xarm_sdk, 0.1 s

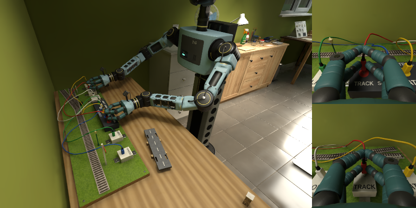R 693 -303 89, 99 1 -16, 1 -100 -1, 0, tips 19 -3 131, 19 6 132, -19 11 130, -19 -11 130. L 680 87 98, 99 1 -12, 1 -100 -5, 0, tips 19 2 130, 19 -6 132, -19 -11 130, -19 10 130. Base. Camera 818 783 605, -43 -72 -55, -87 50 3
right.set_servo_cartesian([692.9, -303.3, 88.8, -174.7, -81.0, -4.6])
right.set_gripper_position(0)
right.move_thumb(18.8, -2.7, 131.0)
right.move_index(18.6, 6.2, 132.0)
right.move_middle(-18.6, 10.5, 130.0)
right.move_ring(-18.6, -10.5, 130.5)
left.set_servo_cartesian([679.5, 87.5, 98.4, -158.8, -82.4, -20.6])
left.set_gripper_position(0)
left.move_thumb(18.8, 2.4, 130.4)
left.move_index(18.6, -6.3, 132.2)
left.move_middle(-18.6, -11.3, 130.4)
left.move_ring(-18.6, 9.7, 130.1)
base.move(0.0, 0.0, 0.0)

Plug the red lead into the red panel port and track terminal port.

right.set_servo_cartesian([692.7, -302.9, 86.3, -174.5, -80.8, -4.7])
right.move_thumb(18.7, 28.7, 106.6)
right.move_index(18.6, -37.7, 91.6)
right.move_middle(-18.6, -30.3, 97.4)
right.move_ring(-18.6, 30.8, 96.7)
left.set_servo_cartesian([679.6, 87.6, 96.5, -159.4, -82.2, -20.0])
left.set_gripper_position(1)
left.move_thumb(18.6, -27.7, 107.6)
left.move_index(18.6, 38.6, 90.8)
left.move_middle(-18.6, 30.6, 96.6)
left.move_ring(-18.6, -31.3, 96.5)
